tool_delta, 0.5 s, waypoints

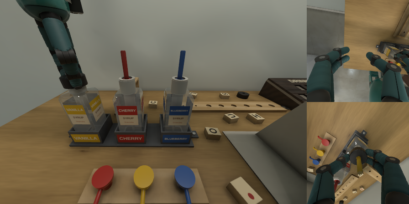R -158 57 201, -2 100 2, -63 -3 77, 34, tips 0 -26 145, 12 25 147, -12 25 146. L -368 -41 249, 0 100 0, 100 0 8, 40, tips 0 29 145, 12 -28 147, -12 -28 146. Base. Head 0 30. Camera 217, 0 50 87, 100 0 0

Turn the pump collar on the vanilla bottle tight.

R499501500500500501519t500490500i500509500m500509500 L500500500500499500501t500500500i500500500m500499500 B500499500 E499500
